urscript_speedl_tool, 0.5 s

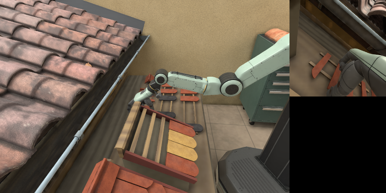R -72 612 745, 1 100 0, -99 1 15, 82, tips 20 -2 149, 27 50 76, 5 149 145, -13 45 71. Base. Camera 1468, -6 55 83, 99 10 0

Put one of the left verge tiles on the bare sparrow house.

speedl(in_tool([0.001, 0.001, 0.002, 0.00, 0.00, 0.00]), a=5)
rq_move(73)
set_thumb([0.000, 0.000, 0.000])
set_index([0.000, 0.000, 0.000])
set_middle([0.000, 0.000, 0.000])
set_ring([0.000, 0.000, 0.000])
set_base([0.000, 0.000, 0.000])
